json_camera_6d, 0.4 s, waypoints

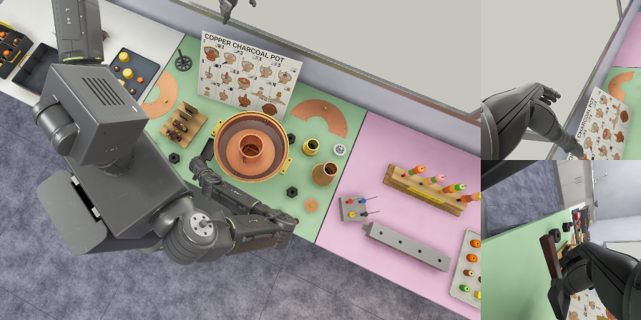R -158 14 1190, 21 -31 93, -93 -34 10, 10, tips 13 29 104, 19 52 105, 4 51 105, -8 33 50, -18 33 45. L -3 -414 798, 0 27 96, -78 60 -16, 81, tips 13 10 103, 18 -89 104, 3 -90 105, -11 -90 102, -24 -88 86. Base. Camera 1228, 0 -26 -96
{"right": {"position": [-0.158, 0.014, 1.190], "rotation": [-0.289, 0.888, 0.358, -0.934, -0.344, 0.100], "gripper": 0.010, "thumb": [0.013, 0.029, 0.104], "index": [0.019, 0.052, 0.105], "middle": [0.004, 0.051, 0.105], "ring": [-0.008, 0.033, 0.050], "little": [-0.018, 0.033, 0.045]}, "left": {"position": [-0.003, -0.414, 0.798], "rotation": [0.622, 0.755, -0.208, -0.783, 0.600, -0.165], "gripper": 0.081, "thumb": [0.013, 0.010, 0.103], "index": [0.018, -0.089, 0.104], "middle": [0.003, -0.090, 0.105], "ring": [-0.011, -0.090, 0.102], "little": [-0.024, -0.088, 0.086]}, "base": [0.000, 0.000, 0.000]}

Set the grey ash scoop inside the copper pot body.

{"right": {"position": [-0.208, 0.091, 1.135], "rotation": [-0.331, 0.860, 0.389, -0.907, -0.403, 0.120], "gripper": 0.000, "thumb": [0.015, 0.053, 0.094], "index": [0.018, 0.040, 0.101], "middle": [0.004, 0.038, 0.099], "ring": [-0.008, 0.034, 0.047], "little": [-0.018, 0.034, 0.043]}, "left": {"position": [-0.004, -0.414, 0.797], "rotation": [0.622, 0.755, -0.208, -0.783, 0.600, -0.163], "gripper": 0.081, "thumb": [0.013, 0.010, 0.103], "index": [0.018, -0.089, 0.104], "middle": [0.003, -0.090, 0.105], "ring": [-0.011, -0.090, 0.102], "little": [-0.024, -0.088, 0.086]}, "base": [0.000, 0.000, 0.000]}
